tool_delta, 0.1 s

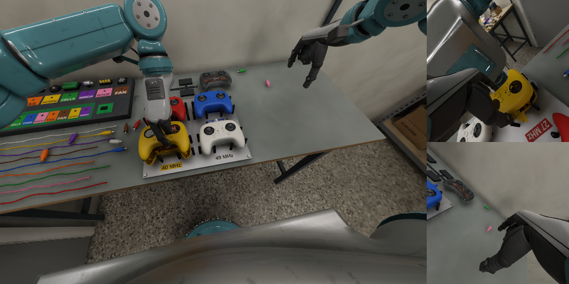R 249 255 384, 0 100 0, -20 0 98, 56, tips 15 -1 124, 15 95 126, 6 43 74. L -121 309 216, 1 100 0, -15 0 99, 41, tips 15 -9 124, 15 -84 126, 6 -45 62. Base. Camera 398, 0 86 50, 100 0 0

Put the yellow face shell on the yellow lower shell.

R500500500500500500501t500500500i500500500m500500500 L500499506499501500485t501480498i501520498m500500500
